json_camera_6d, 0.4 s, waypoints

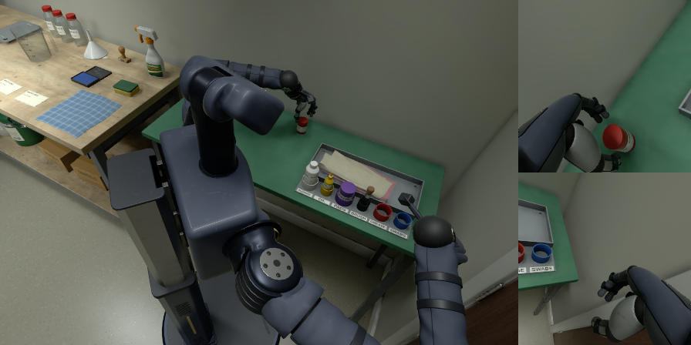R 433 217 784, -3 65 76, 96 -19 21, 32, tips 15 23 124, 24 70 125, 7 71 125, -10 40 66, -22 39 60. L 183 -231 1256, -4 66 75, -78 45 -43, 58, tips 15 -10 124, 24 -83 125, 6 -83 125, -10 -40 66, -21 -39 60. Base. Camera 867, 3 -66 -75
{"right": {"position": [0.433, 0.217, 0.784], "rotation": [-0.285, -0.731, 0.620, 0.958, -0.194, 0.211], "gripper": 0.032, "thumb": [0.015, 0.023, 0.124], "index": [0.024, 0.070, 0.125], "middle": [0.007, 0.071, 0.125], "ring": [-0.010, 0.040, 0.066], "little": [-0.022, 0.039, 0.060]}, "left": {"position": [0.183, -0.231, 1.256], "rotation": [0.627, 0.603, -0.493, -0.778, 0.454, -0.434], "gripper": 0.058, "thumb": [0.015, -0.010, 0.124], "index": [0.024, -0.083, 0.125], "middle": [0.006, -0.083, 0.125], "ring": [-0.010, -0.040, 0.066], "little": [-0.021, -0.039, 0.060]}, "base": [0.000, 0.000, 0.000]}

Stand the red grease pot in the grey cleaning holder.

{"right": {"position": [0.433, 0.217, 0.784], "rotation": [-0.285, -0.731, 0.620, 0.958, -0.194, 0.211], "gripper": 0.032, "thumb": [0.014, 0.024, 0.124], "index": [0.024, 0.070, 0.125], "middle": [0.006, 0.071, 0.125], "ring": [-0.010, 0.041, 0.066], "little": [-0.022, 0.039, 0.060]}, "left": {"position": [0.183, -0.216, 1.274], "rotation": [0.627, 0.603, -0.493, -0.778, 0.454, -0.433], "gripper": 0.034, "thumb": [0.015, -0.021, 0.124], "index": [0.024, -0.074, 0.125], "middle": [0.006, -0.074, 0.125], "ring": [-0.010, -0.040, 0.066], "little": [-0.021, -0.039, 0.060]}, "base": [0.000, 0.000, 0.000]}
